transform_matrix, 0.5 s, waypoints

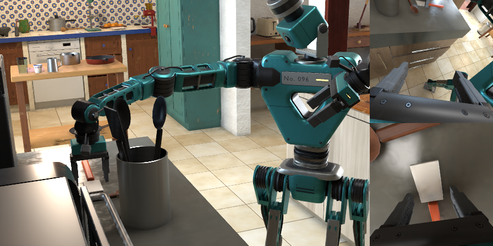R 555 -510 20, -8 -7 -99, 69 -72 0, 76. L 341 79 218, 4 -76 -65, -95 -24 22, 94. Camera 1663 364 575, -86 -44 -28, -44 90 -4
right matrix: 0.720 0.689 -0.077 0.555 0.686 -0.724 -0.070 -0.510 -0.104 -0.002 -0.995 0.020; gripper: 0.076
left matrix: 0.323 -0.946 0.041 0.341 -0.603 -0.239 -0.761 0.079 0.729 0.221 -0.648 0.218; gripper: 0.094

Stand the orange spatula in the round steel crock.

right matrix: 0.720 0.690 -0.075 0.555 0.686 -0.724 -0.070 -0.510 -0.103 -0.001 -0.995 0.012; gripper: 0.036
